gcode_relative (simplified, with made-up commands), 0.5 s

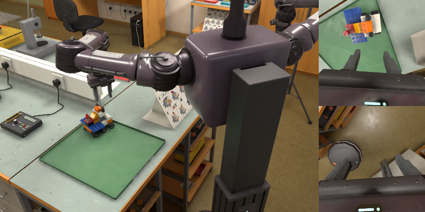R 388 -475 302, 0 0 -100, 0 -100 0, 110. L 474 382 215, 1 1 -100, 17 -98 0, 53. Base. Camera -724 498 970, 78 -25 -57, -32 -95 -3

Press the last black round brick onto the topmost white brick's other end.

T2 G91 G1 X-49.7 Y-20.0 Z2.7 A0.2 B-0.2 C0.0 S110.0
